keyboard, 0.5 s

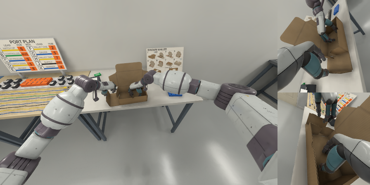R -32 610 572, 0 100 0, -92 0 39, 46, tips 20 24 153, 29 89 154, 6 92 154. L -241 539 539, -20 92 34, -77 6 -63, 36, tips 22 -30 153, 30 -87 155, 6 -86 154. Base. Head -7 45. Camera 1482, 0 71 71, 100 0 0

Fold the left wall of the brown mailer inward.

L> a6 r3 s1 i1 q3 l2 z2 thumb -1 1 1 index 0 -1 0 middle 0 -2 0
